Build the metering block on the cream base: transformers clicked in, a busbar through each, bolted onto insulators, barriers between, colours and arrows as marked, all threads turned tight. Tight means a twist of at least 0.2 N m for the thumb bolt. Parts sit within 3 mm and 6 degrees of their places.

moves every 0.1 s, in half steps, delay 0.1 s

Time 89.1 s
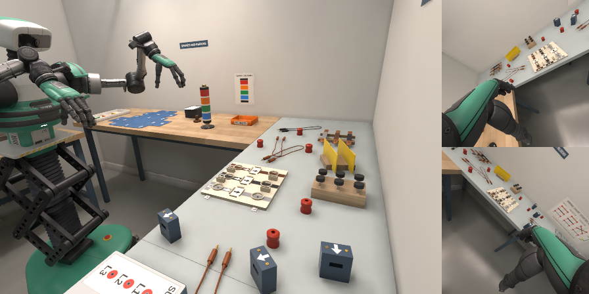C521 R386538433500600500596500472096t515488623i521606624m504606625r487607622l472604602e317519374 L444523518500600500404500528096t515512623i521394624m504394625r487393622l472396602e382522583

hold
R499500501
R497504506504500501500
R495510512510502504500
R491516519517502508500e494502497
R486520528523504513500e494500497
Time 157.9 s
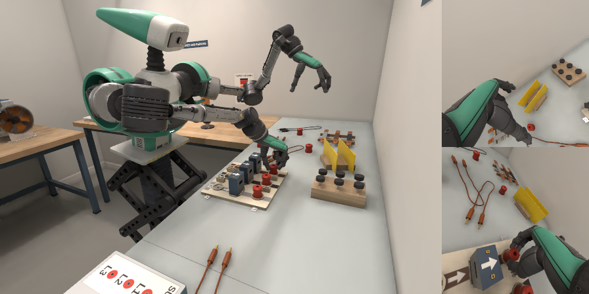C521 R546590443502600503596498529022t516528624i524565625m506565625r490543556l478541551e465520375 L583530476500600501412500547096t515512623i523395624m505394625r488446607l475433608e538540543

Li501500500r501505472l502514460
Ll500500484
Lr500500497l501500498
Rt500508498i499496499m500496499 L502510504500498500500t500495501i500509501m500506500l501500497
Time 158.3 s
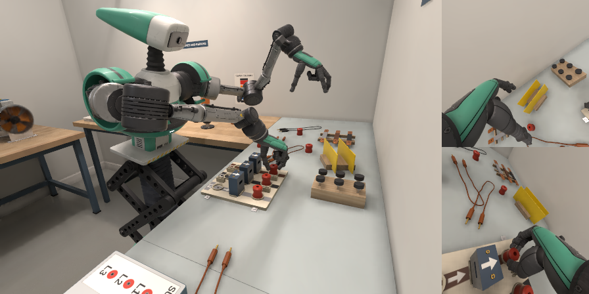C521 R546590443502600503596498529022t516528624i524565625m506565625r490543556l478541551e465520375 L583530476500600501412500547096t515512623i524395624m506394625r490460568l478462562e538540543

Rt499500500i500499500m500499500 L506528511500496500500t500489501i500514501m500511500r500500499e492502530
Rt500499500i500501500m500501500 L511550518500494500500t500489501i500514501m500512500e484508548
Rt500498500i500502500m500502500 L514566526500490500500t500487500i500511500m500512500
Rt500498500i500502500m500503500 L516582530499488501500t500488500i500511500m500512500
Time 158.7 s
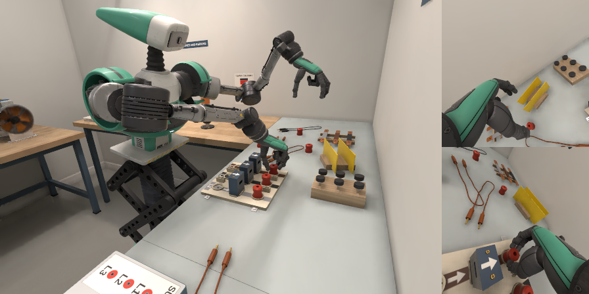C521 R546590443502600502596498529025t515526624i524566626m506566625r490543556l478541551e465520375 L585537478500600501410500544079t515501624i524409626m506405625r490460566l479461560e537541548

Rt500498500i500503500m500503500 L519590533500488500500t500487500i500511500m500512500
R500486500t500494500i500506500m500506500r500500503l500500502 L519594536500486500500t500487500i500511500m500512500
R499464499t500495500r500499504l500499503 L519596536499486499500t500488500i500505500m500511500
R492448488500502500500r500498507l501497504e482470487 L520596537499486499500t500497500i500505500m500505500
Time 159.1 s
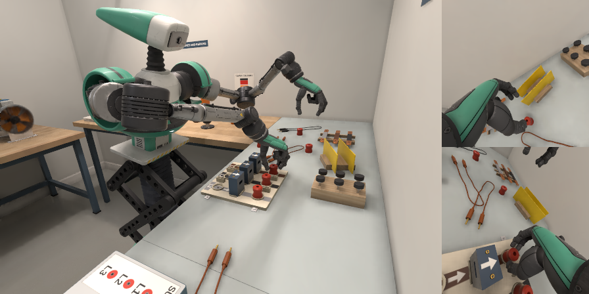C521 R546588443502600503596498529034t515523624i524571626m506571625r490542557l478541552e465519375 L588556485500600500406499535050t515486624i524423626m506420625r490460566l479461560e531548557

R482444473500504500500l501498505e471468479 L519594536500486500500t500498500m500504500
R465452447500508500500r500500504l500500503e447472463 L516590533500488500500t500498500i500503500
R449458419500512500500i499500500r500500502l500500503e421478450 L516582530500488500500t501480496i499510498m500510497r500500498l500499498
R436462400499514501500r500500502e402482447 L513570525500490500500t500498500i500501500m500501500r500500499l500499500
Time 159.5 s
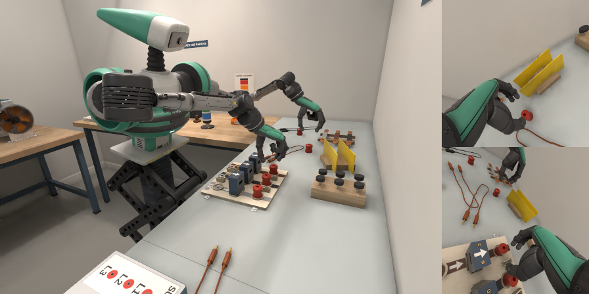C521 R541578435502600502597497526038t515520624i524573626m506574625r490541563l478539557e459514370 L592575492500600500404500527041t515481624i524426626m506426625r490460566l479461559e524552565

R432464396499516501500e393488452 L510552519500492500500i500498500e482514511
R432466396500516503500r500500502l501500502e387498458 L505534512r500500501l500500501
R432466396500516503500e386504468 L503516505
R433464395500516503500e385504478
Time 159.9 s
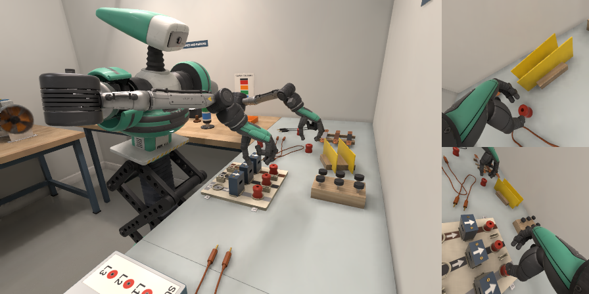C521 R527571414502600502599497515038t515520624i523573626m506574625r490541566l479539559e437511360 L594585496499600500403500522038t515480624i524426625m506426625r490460566l479461559e521555568

R433464395499516501500
R431464395499516501500
R431466395500516503500
R433464395500516503500r500499500
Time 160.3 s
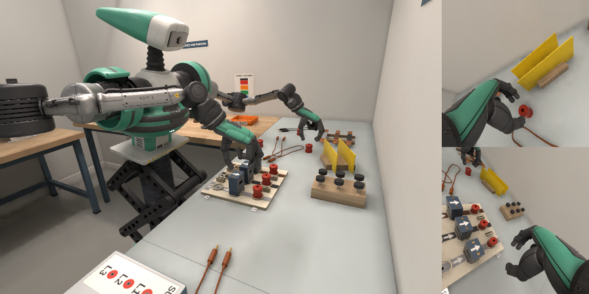C521 R513563393502600501600498503038t515520624i523573626m506574625r490541566l479539560e413514357 L594585496500600500403500522039t515480624i524426625m506426625r490460566l478461559e520555568

R433466395499514504500
R435466396497514503500
R438466401499514501500
R446472417499514501500
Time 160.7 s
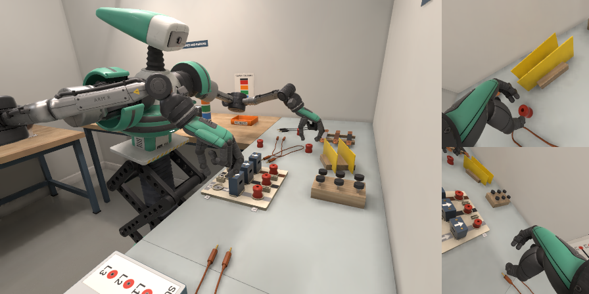C521 R499557372501600500600499493038t515520624i523573626m506574625r490540566l479539560e394520360 L594585496500600500403500522039t515480624i524426625m506426625r490460566l478461559e520555568

R460478437500510503500
R475486462499506501500
R491494484
hold
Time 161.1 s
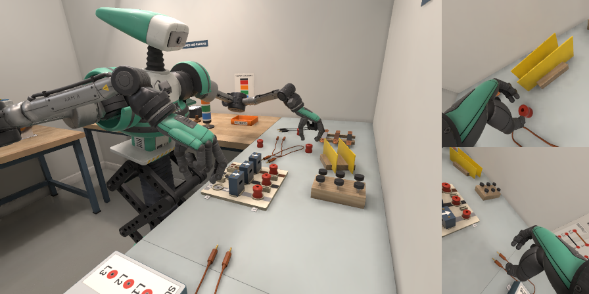C521 R492553360501600500599499487038t515520624i523573626m506574625r490540566l479539560e386522363 L594585496500600500403500522039t515480624i524426625m506426625r490460566l478461559e520555568

hold
R500500500
L499510501
L499526501
L497538503501500499500
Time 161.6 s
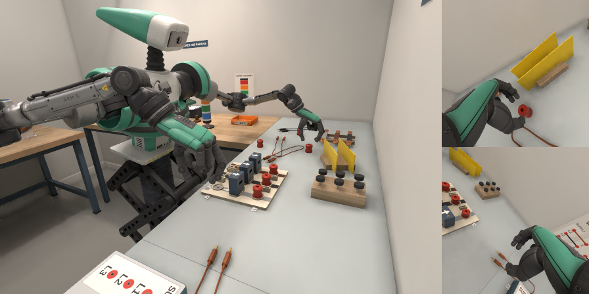C521 R492553360501600500599499487038t515520624i523573626m506574625r490540566l479539560e386523363 L594586496499600500403500522039t515480624i524426625m506426625r490460566l478461559e520555568

L499540501
L499532501
L499516501
hold
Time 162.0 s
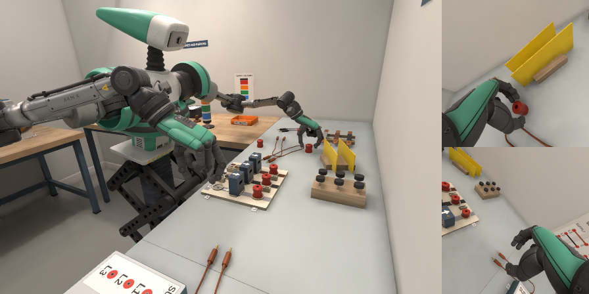C521 R492553360501600499599499487038t515520624i523573626m506574625r490540566l479539560e386523363 L594593496500600500403500522039t515480624i524426625m506426625r490460566l478461559e519557569

hold
hold
Lt500494500i500505500m500506500
Lt500488500i500511500m500511500
Lt500494500i500506500m500506500
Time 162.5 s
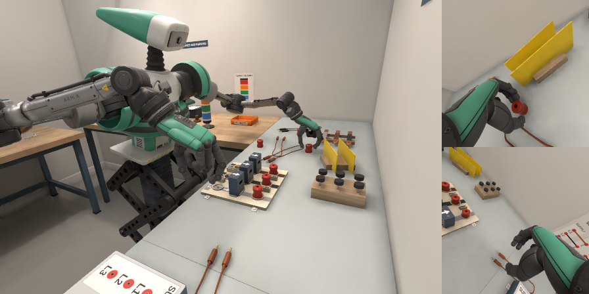C521 R492553360501600499599499487038t515520624i523573626m506574625r490540566l479539560e386523363 L594593496500600500403500522034t515478624i524428625m506429625r490460566l478461559e518557569

Lt500494499m500502499r500500499
Lt501489497i499504499m500503498r500500497l501500498
Lt501483495i499507498m500507497
L499488499i499508498r500500497l501500497
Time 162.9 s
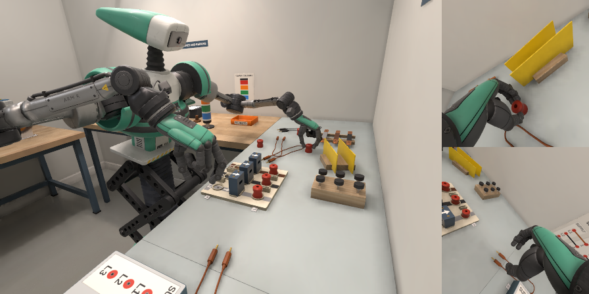C521 R492553360501600499599499487038t515520624i523573626m506574625r490540566l479539560e386523363 L594593496500600500403500522023t515471624i524432626m506433625r490460564l479461558e518557569

L494470497500498500500i499510497m500508497r500500497
L475460489499494499500l501500498
L446464476500490500500r500500497l500500498
L420474463500486500500i499508498l500500498
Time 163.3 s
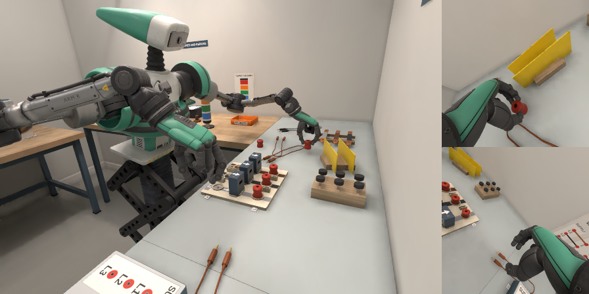C521 R492553360501600499599499487038t515520624i523573626m506574625r490540566l479539560e386523363 L591588495501600500402501520022t515470624i524434625m506434625r490460561l479461556e519556569

L403480453500482500500
L391484448499480501500t502485496r500499497l500499498
L389482447500478503500
L389482447501478501500
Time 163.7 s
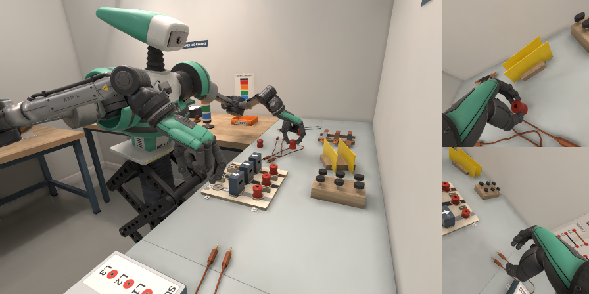C521 R492553360501600499599499487038t515520624i523573626m506574625r490540566l479539560e386523363 L571584485501600499400501507022t515471624i524434625m506434625r490460558l478460553e519560566

L389482447501478501500r500499499l500499498
L397484448499482501500e538492443
L414486455499486501500e566424468
L432490468501488501500i498509498m500507498r499499499e579380477
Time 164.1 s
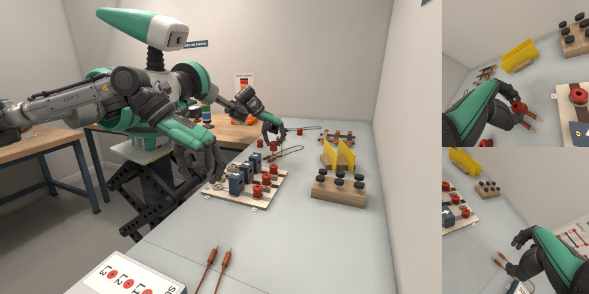C521 R492553360501600499599499487038t515520624i523573626m506574625r490540566l479539560e386523363 L549580475501600499400501493022t515470624i524433625m506434624r490459557l478459551e523565554

L438490474501488501500e570374466
L432490471500486503500e561374444
L424488464500486503500e550378421
L419490462500484503500e534388402
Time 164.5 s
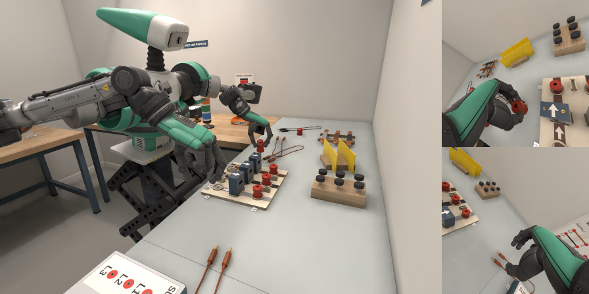C521 R492553360501600499599499487038t515520624i523573626m506574625r490540566l479539560e386523363 L535579469501600499401501484022t515471624i524433625m506434625r490458556l478459551e537541546

L413494459500482503500e519404386
L416502462501482501500e506426385
L435522471501488501500e496458405
L458538481501492501500e494478435
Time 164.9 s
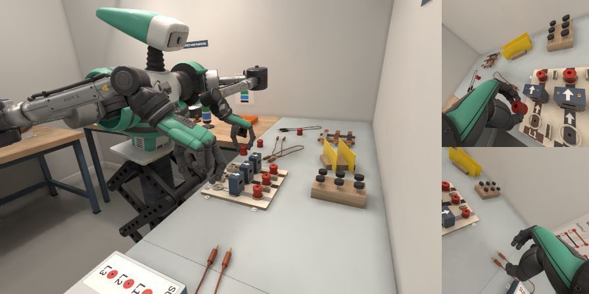C521 R492553360501600499599499487038t515520624i523573626m506574625r490540566l479539560e386523363 L519578461501600499404501472022t515471624i524434625m506434625r490458556l478459551e542522525

L481546491e495486463
L494538497e496486480
L500522500e498490493
hold
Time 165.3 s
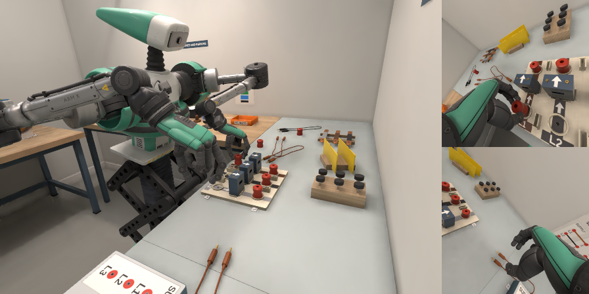C521 R492553360501600499599499487038t515520624i523573626m506574625r490540566l479539560e386523363 L515587459501600500405501470022t515471624i524434625m506434625r490458556l478459551e540518515

hold
L497508503497500500500e499498499
L496518504494500500500e499494499
L496520504e497492495
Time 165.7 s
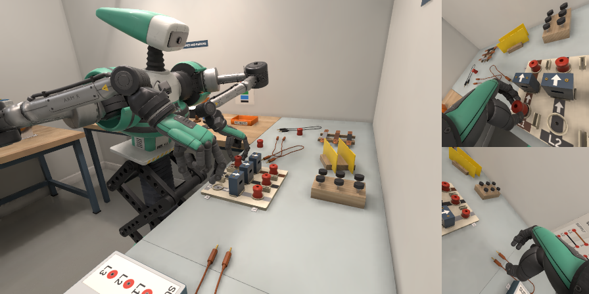C521 R492553360501600500599499487038t515520624i523573626m506574625r490540566l479539560e386523363 L515588459501600499405500470022t515471624i524434625m506434625r490458556l478459551e540517515

L500516503e497492495
L500510500e498494496
hold
hold
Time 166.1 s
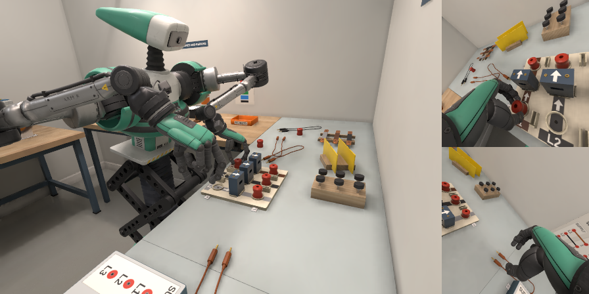C521 R492553360501600499599499487038t515520624i523573626m506574625r490540566l479539560e386522363 L514591459501600497405500470022t516471624i524434625m506434625r490458556l478459551e540516514

L500502500500500500500
Lt500489497i499507498m500505499r500499500
Lt500496499i500502499m500502499
Lt500501500i500499500m500499500r500501500
Lt500501500i500499500m500499500r500501500
Lt500502500i500498500m500498500
Lt500502500i500497500m500497500
Lt500506500i500494500m500494500r500500501l500501501
Lt500506500m500494500r500500502l501502503
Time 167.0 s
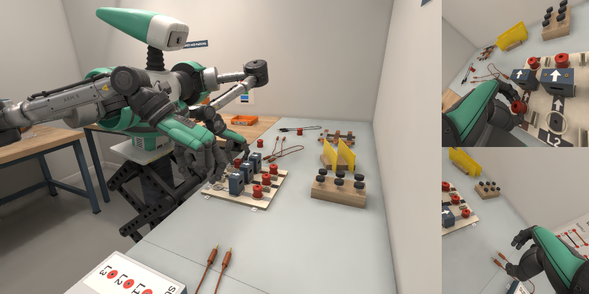C521 R492553360501600499599499487038t515520624i523573626m506574625r490540566l479539560e386522363 L514591459501600497405500470027t515473624i524431625m506432625r490459556l478459551e540516514

Lt500505500r500501506l501502505
Lt500503500r500501505
L501496501
L502478504r500500502l500500502
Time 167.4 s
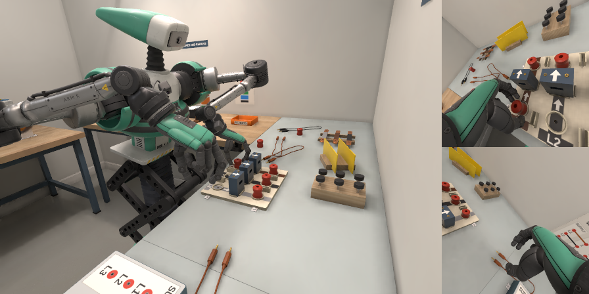C521 R492553360501600499599499487038t515520624i523573626m506574625r490540566l479539560e386522363 L514591459501600497405500470038t515479624i524426625m506426625r490460561l479461555e540516514

L505458507r500500502e498462514
L518454522r500500502l500500502e495442533
L535464539r500500502e498454562
L557480565r500500502l501500502e499476603
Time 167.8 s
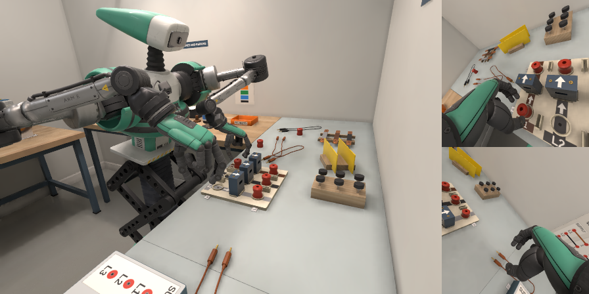C521 R492553360501600500599499487038t515520624i523573626m506574625r490540566l479539560e386523363 L516585461501600497405500470039t515480624i524426625m506426625r490460564l478461557e540509517

L577494585r500500502e492494635
L587500597
L587502597503500500500
L586502596
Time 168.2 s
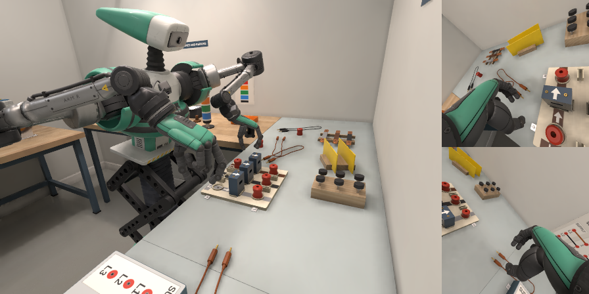C521 R492553360501600500599499487038t515520624i523573626m506574625r490540566l479539560e386523363 L530583477500600497405499470039t515480624i524426625m506426625r490460566l479461559e538507544

L586502596
L587502597
L587502597e415560609
L587502597
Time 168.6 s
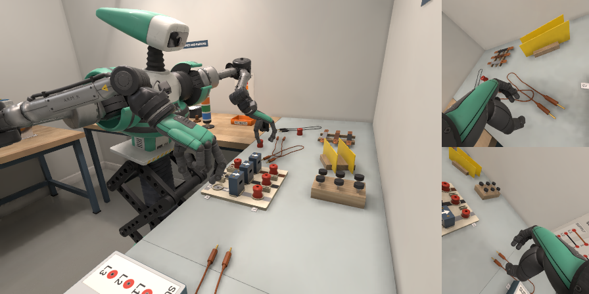C521 R492553360501600500599499487038t515520624i523573626m506574625r490540566l479539560e386523363 L548583496500600498404499471039t515480624i524426625m506426625r490460566l479461559e525514573

L588502600
L589502599503500500500
L587502597
L586502596
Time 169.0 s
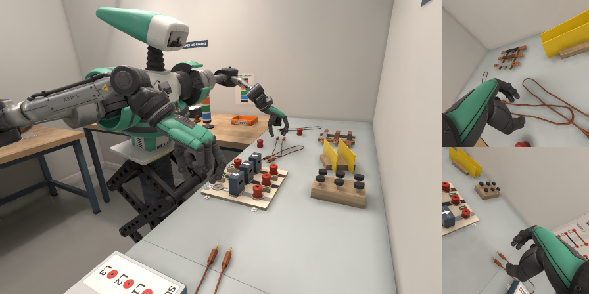C521 R492553360501600500599499487038t515520624i523573626m506574625r490540566l479539560e386523363 L566584516499600498404499471039t515480624i524426625m506426625r490460566l479461559e510524588

L586502596501500499500
L586500596
L587500594
L583502590501500499500
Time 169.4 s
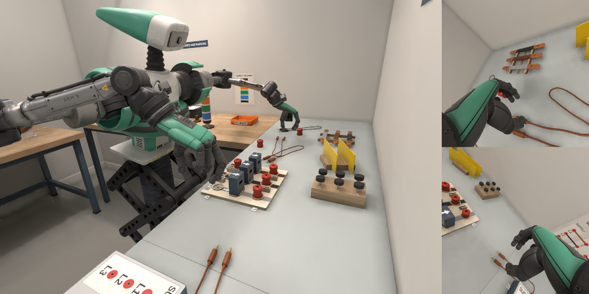C521 R492553360501600500599499487038t515520624i523573626m506574625r490540566l479539560e386523363 L583585536499600499404499471039t515480624i524426625m506426625r490460566l479461559e503526592

L578502584
L562500566
L543498544
L522498520
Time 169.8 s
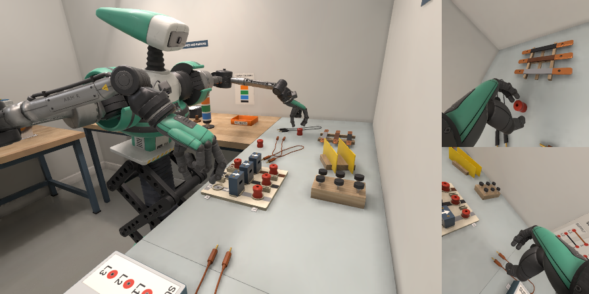C521 R492553360501600499599499487038t515520624i523573626m506574625r490540566l479539560e386523363 L599585553499600499404499471039t515480624i524426625m506426625r490460566l479461559e504526592

L507498507
hold
hold
hold
hold
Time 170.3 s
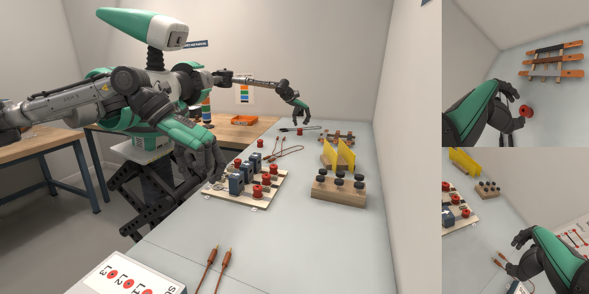C521 R492553360501600499599499487038t515520624i523573626m506574625r490540566l479539560e386523363 L602585556500600499404500471039t515480624i524426625m506426625r490460566l479461559e504525591

L499518499
L497534497
L496544499503500500500
L497536497
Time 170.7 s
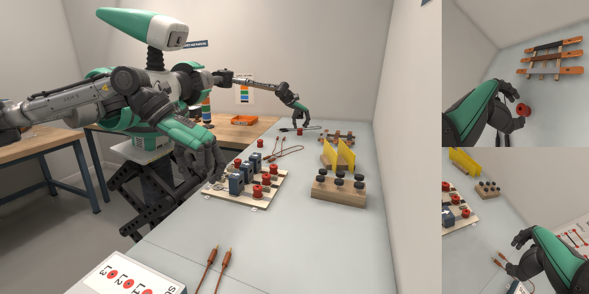C521 R492553360501600499599499487038t515520624i523573626m506574625r490540566l479539560e386523363 L601589556500600500404500471039t515480624i524426625m506426625r490460566l479461559e505525591

L499522499
L499508499
hold
hold
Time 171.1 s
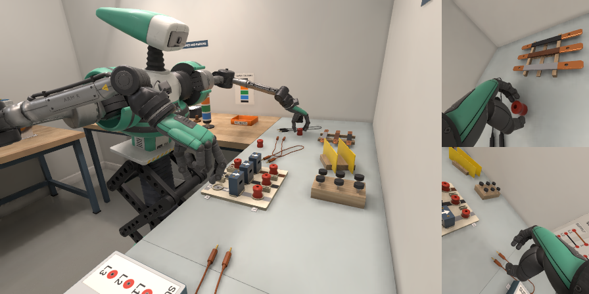C521 R492553360501600499599499487038t515520624i523573626m506574625r490540566l479539560e386523363 L601594556500600501404500471039t515480624i524426625m506426625r490460566l479461559e506525591

Lt500498500i500503500m500502500
Lt500492500i500508500m500508500
Lt500489500i500512500m500511500
Lt500499500i500501500m501500500
Lt500494499i499503499m500501499r500500499l500500499
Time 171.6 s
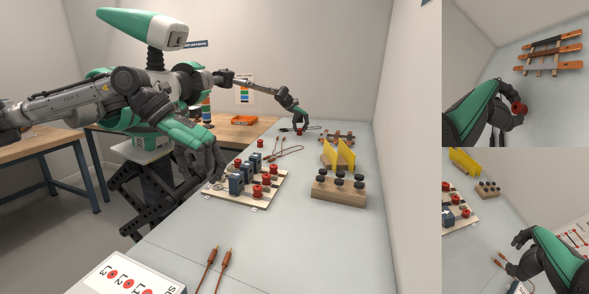C521 R492553360501600499599499487038t515520624i523573626m506574625r490540566l479539560e386523363 L601594556500600501404500471025t515473624i524435626m506433625r490460566l479461559e506525591

Lt501488497i499504498m500504498r500500497l500500497
L500496500t501482495i499509497m499509497l501500497
L497480497t501490498i499506499m500506499r500500497
L489462488r500500497l501499497
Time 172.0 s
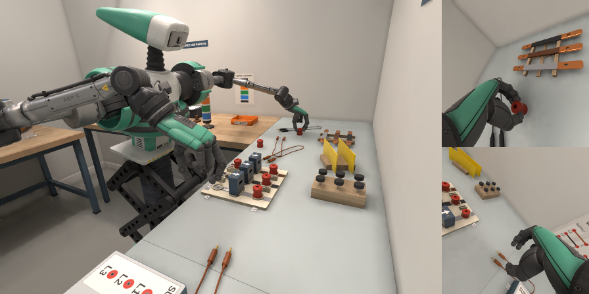C521 R492553360501600499599499487038t515520624i523573626m506574625r490540566l479539560e386523363 L601593556500600501404500471022t515471624i524435625m506433624r490460563l479461557e506525591

L468462463
L447472436r500500497
L429484415t501489497r500500497l500500498
L421488405t501487496i499506498m500506497l500500498
